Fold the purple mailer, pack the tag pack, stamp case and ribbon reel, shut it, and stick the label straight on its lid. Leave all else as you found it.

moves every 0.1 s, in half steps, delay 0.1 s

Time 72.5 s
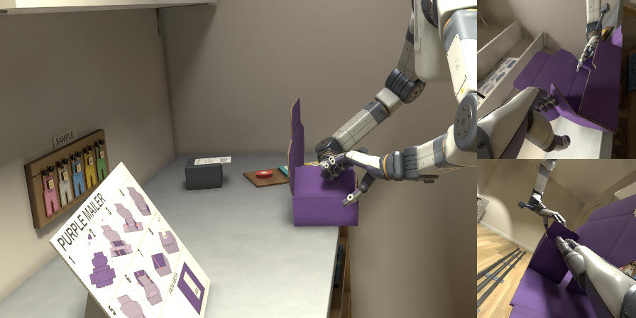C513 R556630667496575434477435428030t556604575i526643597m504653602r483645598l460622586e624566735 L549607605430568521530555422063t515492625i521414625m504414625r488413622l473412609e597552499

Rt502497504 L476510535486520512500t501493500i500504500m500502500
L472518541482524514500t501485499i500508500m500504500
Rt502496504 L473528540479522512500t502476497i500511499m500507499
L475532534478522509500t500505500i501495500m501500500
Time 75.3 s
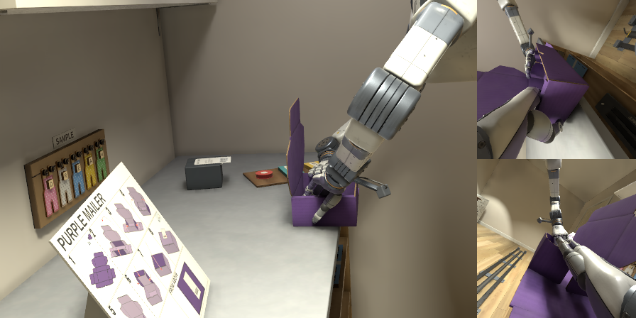C513 R557630667496575434476435427029t555604575i526643597m504653602r483645598l460623585e625565736 L536626611448584515477503403008t515461621i520438624m504436624r488435622l472433609e557542511

Rt500500501 L500496503t502488496i500508498l500503500
Rt501499501 L500494503t502487495i500509497m500503499r500502500
Rt500499501 Lt502485494i500510497m500504499r500503500l500502500
Rt501499501l499499501 L500496500t502484493i500511497m500505499l500502500
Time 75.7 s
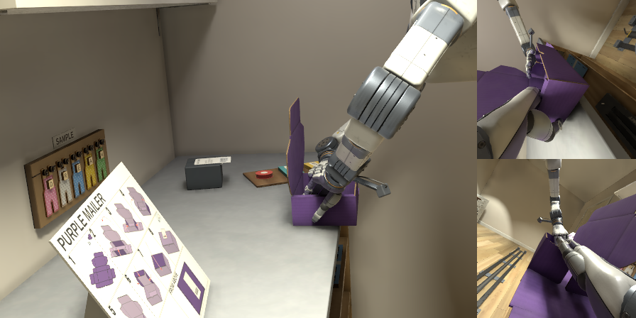C513 R557630667496575434476435427029t555604574i526643597m504653602r483645598l460623585e625565736 L536625611448584515477503403005t515459621i521440624m504439623r488438622l472437609e557542511

Rt500499501 Lt502482493r501505498
Lt502485494l500502500
L499500502t502484493i499511496m501506498
Rt502499501 Lt502480491i499513495m501507497
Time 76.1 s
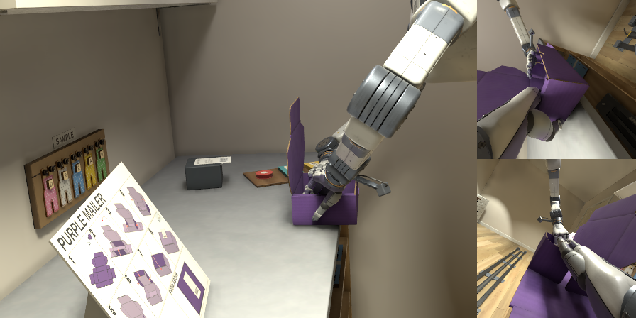C513 R557630667496575434476435427029t553604574i526643597m504653602r483645598l460623585e625565736 L536625611448584515477503403004t516459622i521440624m504439624r488439622l472439609e557541511

Lt503477489i499514494l501502499
Lt503476489i499515494m500508497
Rt500500501 L500500500500500500500t503475488i499516494
Rt499500501l501500500 Lm500509497l500501500
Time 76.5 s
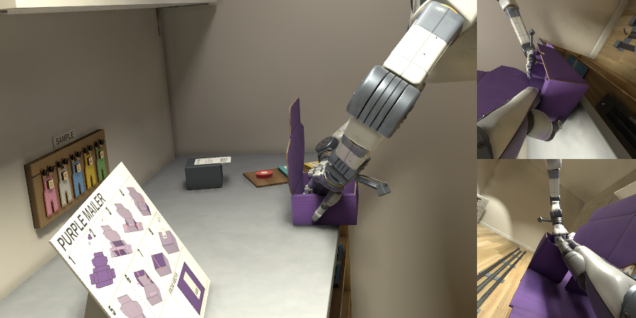C513 R557630667496575434476435427029t554604575i526643597m504653602r483645598l460623585e625565736 L536625612448584515477503403004t516459622i520441624m504440624r488440621l473439609e556541511

Rt500499500 L500500500500500503500t502478490i500513495m500508497
Rt500499500 L500506500503500512500t502484493i500510496m500506497r500503499
L502512501508500523500t501488495i500508497m501505497r500502499
Rt501500501 L504520498508500529500t501490497i500507498m501504498
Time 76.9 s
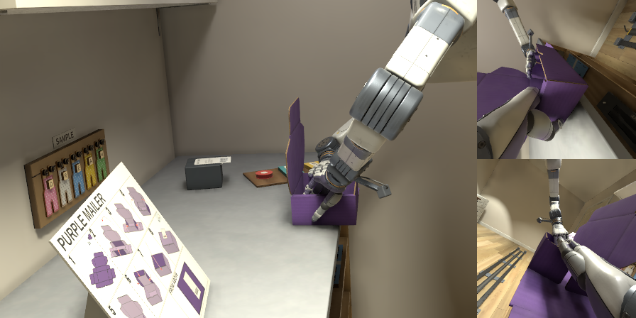C513 R557630667496575434476435427029t553604574i526643597m504653602r483645598l461623585e625565736 L536625612444581516476503403004t515460622i521441624m504440624r488440621l473439609e558542511

Rt499500501 L504520498510498527500t501492497i500506498
Rt497501501 L502522497504500518500t500493498i500504499m500503499r499500500
Rt498500500l499499501 Lt501490497m500501500
Rt498500500l499499502 Lt502490497i500502499
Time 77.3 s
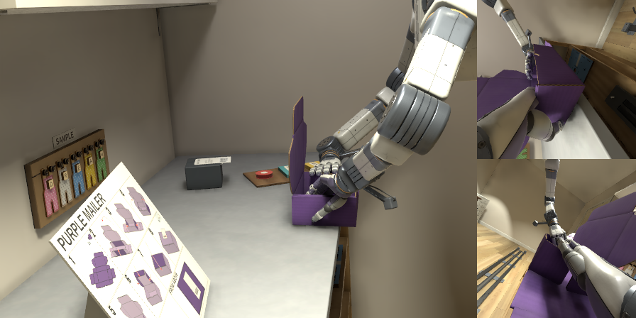C513 R557630667495575434477435427028t552605575i526643597m504653602r483645598l461624584e625565736 L537625612435573519477504403005t515462623i521442624m504441624r487440621l473440609e568549509

Rt499500500 Lt502491497r501500500
hold
Rl500497503 L501522496503502512500m500501500
Rl500496504 Lt501492498
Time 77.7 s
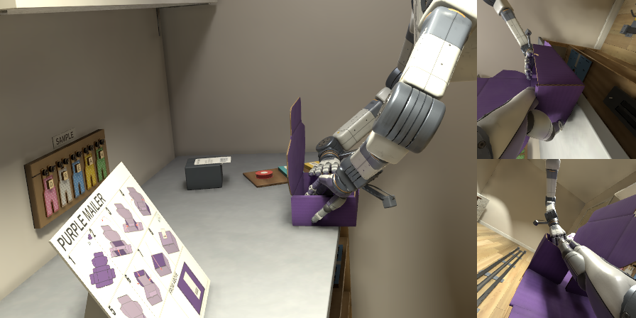C513 R557630667495575434477435427028t551605574i526643597m504653602r483645598l460624584e625565736 L537626612436575518477503403006t515462623i521441624m504441624r488440621l473440609e566549509

Rl500498503 Li499502500
Rl499500501 Lt501493498
L498524496
Rl499499501 L498526496i500502499m500500499
L500528497
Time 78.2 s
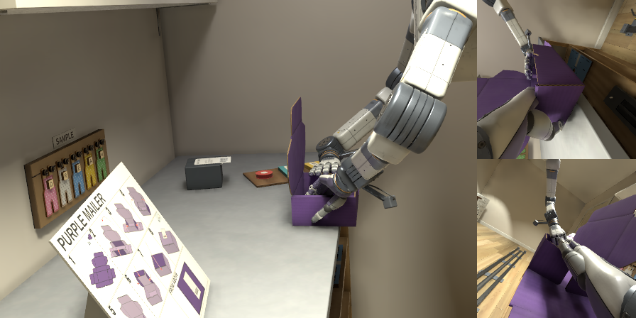C513 R557630667495575435478435427028t551605575i526643597m504653602r483645598l460623585e625565736 L537625612435574518477503403006t515462623i520441625m504441624r488440621l473440609e566549509

Rl500498501
Rt503500500l500499500 Lm500501500
Rt504499500l500499501 L499528494
Rl500500499
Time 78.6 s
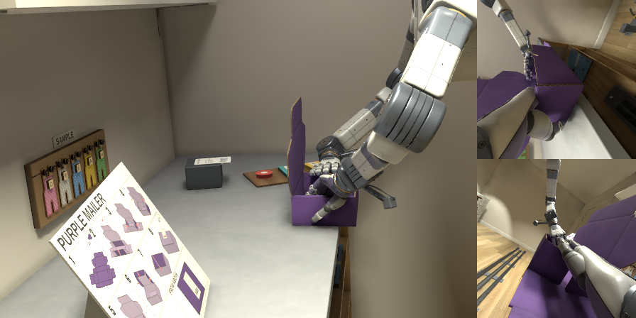C513 R557629667495575435478435427028t552605575i526643597m504653602r483645598l460622586e625565736 L537625612435573518476503403007t515462623i521441624m504440624r488440621l473440609e566549509

hold
Rt501500500l499500499
Rl499500499
Rl499500498
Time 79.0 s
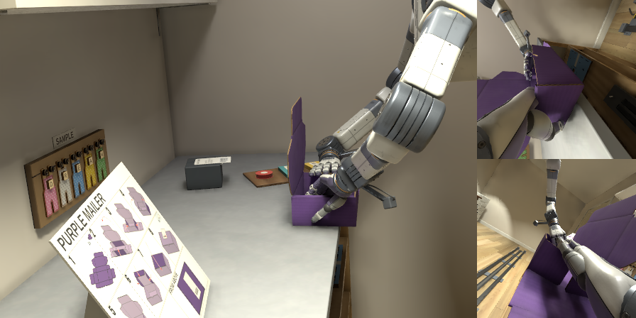C513 R557629667494575435478435427029t555604575i526643597m504653602r483645598l460622586e625565736 L537625612434573518476502403007t515462623i521441624m504440624r488440621l473440609e566549509

Rt501500500l499500498 L499532494t501494498i500501500
Rl499501497 L499534494t501495498
Rt501500500l499501496 Lm500500501
Rl499502496 Lt500495499
Rl499502495
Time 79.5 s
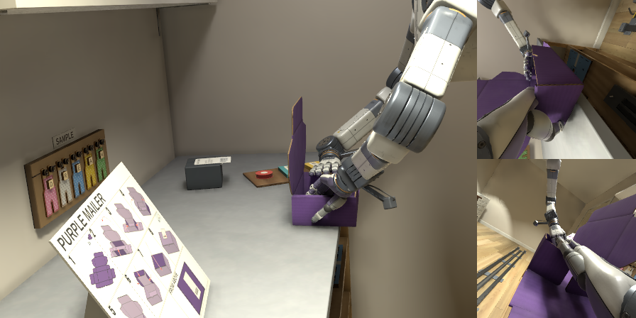C513 R557630667495576435478435427030t557604574i526643597m504653602r483645598l460624584e625565736 L537625612434573518475502403007t515463623i521441625m504441624r488440621l473440609e566549509

Rt501500500l499500498 L496534495t501495499
Rt499500500l499499501
Rl500498502
Rt496501501l500498503
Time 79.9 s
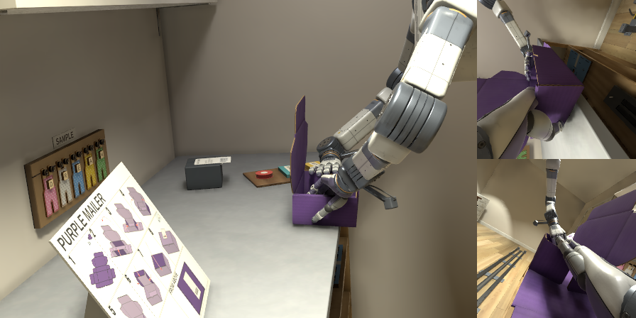C513 R557630667495575434477435427030t558603574i526643597m504653602r483645598l459625580e625565736 L537625612434573518476503403008t514463624i521441625m504440625r488440621l473440609e566549509

Rt497501501 Lt502495499
Rt497501501l500499503 Lt502496499i501500500
Rt499500501 L494526495502498501500t501498499i501500500
Rt500499500l500498503 L492516497498498489500t499500500i499500500
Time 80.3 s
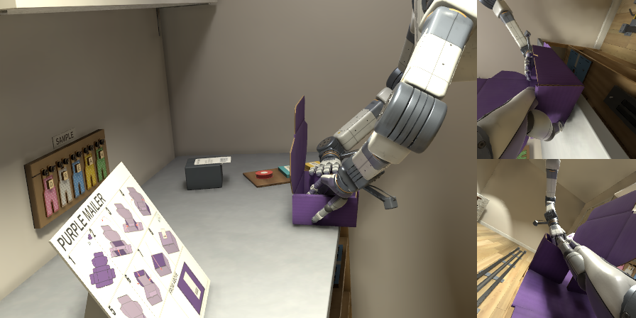C513 R557630667495575434477435427029t555604574i526643597m504653602r483645598l460624582e625565736 L537625612435573519476503403008t514464624i521441625m504440625r488440621l473440609e566549509

Rt498500500 L491504498496500482500t500503500i499498500m500497500r500497500l500497500
Rt501499500l499498502 L487490500498502483500t500505500i499496500m500495500r500495500l500495500
Rt500499501l499500500 L493490500498502486500t500511500i500490500m500491500r500490500l500489500
L500500500t501510501i501489500m500492500r500493500
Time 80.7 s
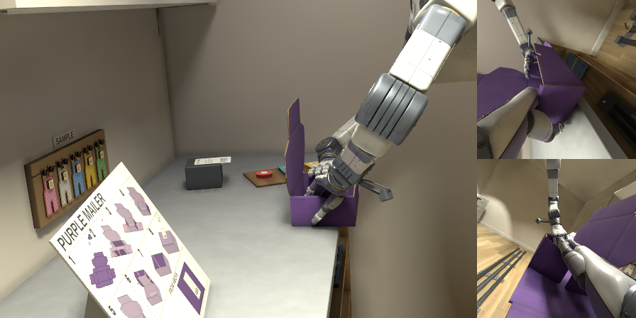C513 R557630667496575434476435427028t553605574i526643597m504653602r483645598l460623584e625565736 L536626612445582515477503403014t514466624i520437625m504437625r488437621l473437609e559544511

Rt501499501 L501508498i501491500m500494500l500494500
Li501495500r500499500
Rt503499501l501500501 L498504499
Rt503499501 Lt500497499i500499500m500499499l500501500
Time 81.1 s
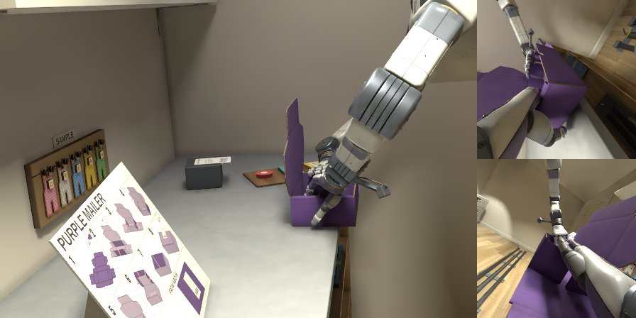C513 R557630667496575434476435427029t553604574i526643597m504653602r483645598l459623584e625565736 L536626612448584515477503403034t515476625i521425625m504428626r488430621l473428609e557542511

Rl501499502 Lt500493500i500504501m500501500r500504500l500505500
Lt500495500i500504500m500501500
Rt502499501 Lt500496500i499500500m500499500r500499500l500505500
Lt500496500m500499500l500504500
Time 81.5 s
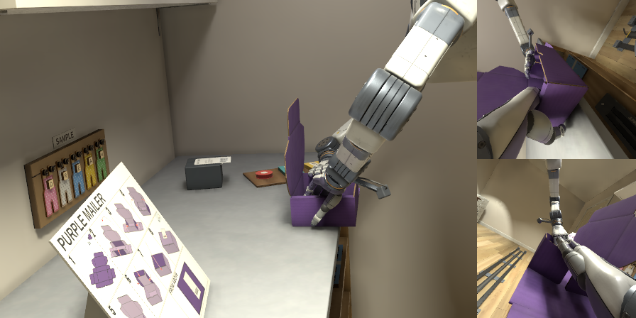C513 R557630667496575434477435427029t555604574i526643597m504653602r483645598l460623585e625565736 L537626612448584515477503403029t515471625i521426626m504428625r488432621l473432609e557543511

Ll500504500
Rt502499500 Lt500496500l500504500
Lt500496500l500499500
Rt501500500 Lt500496500l500499500
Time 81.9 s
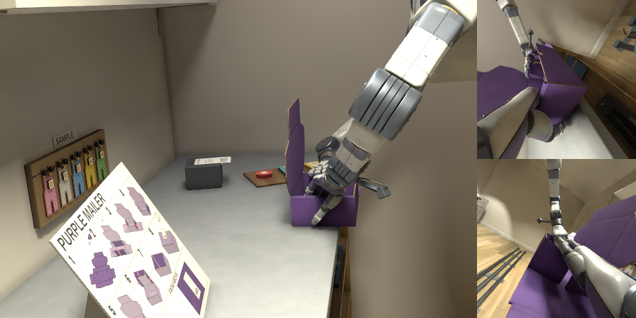C513 R557630667496575434477435427030t557603575i526643597m504653602r483645598l460623585e625565736 L537626612448584515477503403026t515467624i520424625m504426625r488430621l473436609e557543511

Rt500500501 Lt500496500
Lt500496500
Rt499500501 Lt500500499r500499500l500494500
Lt501487495i500508499m500505499r500501500
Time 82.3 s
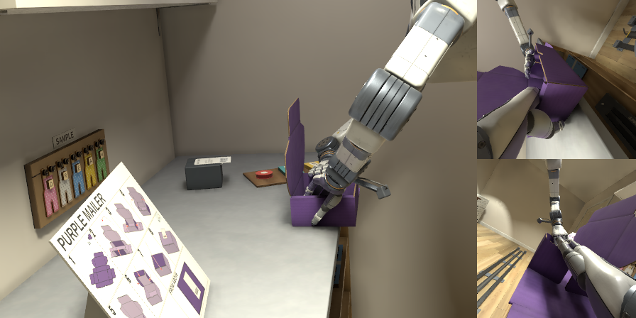C513 R557630667496575434477435427029t556604574i526643597m504653602r483645598l460623585e625565736 L536626612448584515477503403022t515463625i520424625m504426625r488429621l473435609e557542511

Lt503474488i500516497m500508498r500503500
Rt501499500l500499500 Lt504468483i500519495m500510497r500504499l500499500
L500498503r500504499l500502500
Rt500499501l500499500 Lt504472485m500505499r500503499
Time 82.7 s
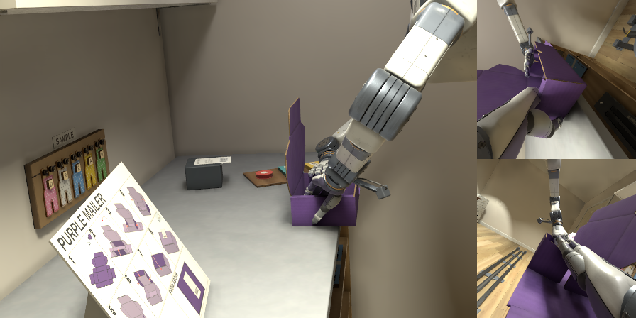C513 R557630666496575434477435427029t556604574i526643597m504653602r483645598l460622585e625565736 L536627611448584514478502403005t516455622i521436623m504435623r488433621l473429609e557542511

Rt500500501l500498502 L502494504m500504499r500502500
Rt502499501l500499501 Lt503473485r500502500l500502500
Rt500500501 L502494504t503473485i500511497m500505498
Rl499500501 L502494504r500503500l500502500
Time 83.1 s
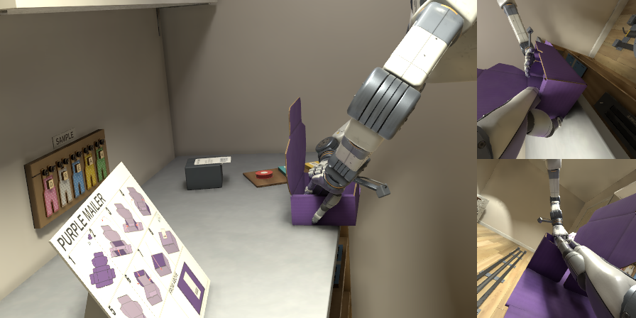C513 R557630667496575434477435427030t557603574i526643597m504653602r483645598l461621586e625565736 L536626611448584513478502403004t516454622i521436623m504435624r488434621l473432609e557542511

Rl499500501 L502494504
Rt500499501 L502494501i499510497r500503499l500502500
Rt499500501l500501500 Lr500504499l500501500
Rt498500501 L500496503m500505498
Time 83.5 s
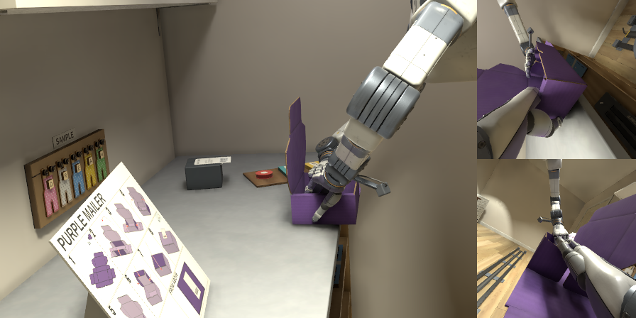C513 R557630667496575434477435427030t557603574i526643597m504653602r483645598l460622586e625565736 L536625611448584514477502403004t516455622i521436624m504435623r488435621l473434609e556542511

Ll500499500
Rt498500501l500501499
hold
Rl499500500 Ll500501500
hold
Rl500498502 L502500501505502504500t502476488i500507498
Rl500498502 L502504501508502513500t501482492i500504499m501503499l499500500e527520490
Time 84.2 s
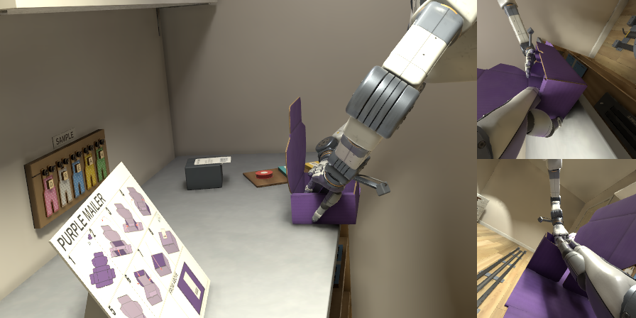C513 R557630667495575434477435427029t555604575i526643597m504653602r483645598l460625582e625565736 L536625611448584514477502403004t516455622i521436624m504435623r488435621l473434609e556541511

Rt499500500 L504510501509502524500t500486494i500502500m500502500r500503499
Rl500498502 L504516501510502530500t500488495i500501500m500501500r500502499l500499500
Rl500497503 L506518499510500527500t498490496i500499500m500499500
Rt498501500 L504520498507502520500t497490496i500497500
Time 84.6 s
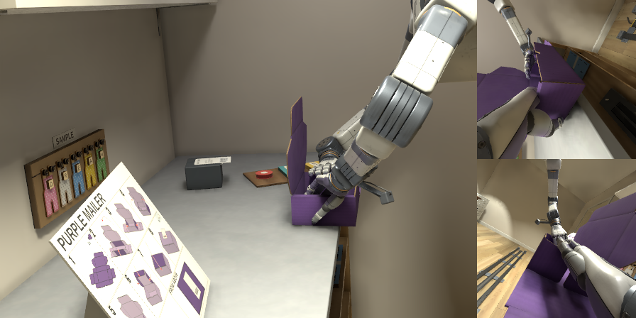C513 R557630666495575434477435427029t555604574i526643597m504653602r483645598l460624584e625565736 L536626612439577517477503403006t517457623i521436624m504436624r488436621l472434609e563547510

Rt499501500l499497503 Lt500488496i500499500r500500501
Rt501500500l499499501 L498522496t501488496m500499501r500499501
Rl499499501
Lt500489496
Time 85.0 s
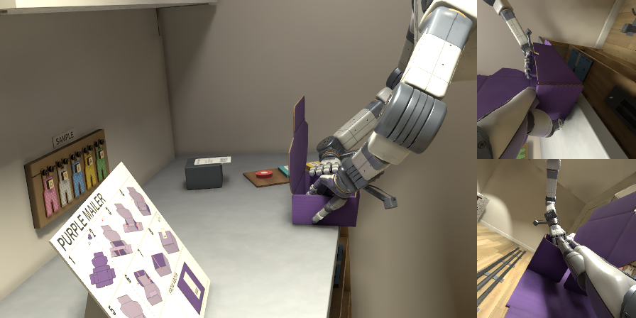C513 R557630667495575435478435427029t554604574i526643597m504653602r483645598l460622585e625565736 L537626612435574518478504403009t516459624i521435624m504434624r488436621l473433609e566549509

Rt501499500
Rl499499501 Li500499500
Lt500490496
Rt502499500
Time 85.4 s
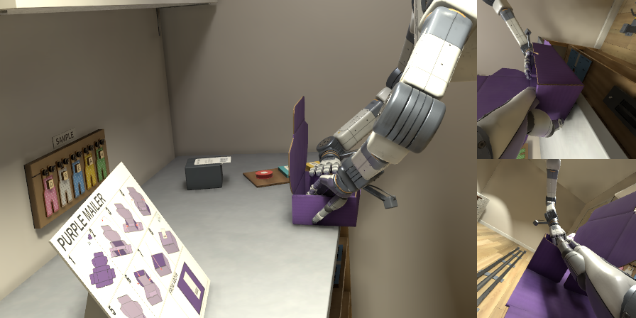C513 R557630667495575435478435427029t555604574i526643597m504653602r483645598l460622585e625565736 L537626612435574517477503403009t516459624i521435624m504434625r488436621l473433609e566549509

Rt503499500l499500501
Rt504499500
Rl499498503
Rt500500501
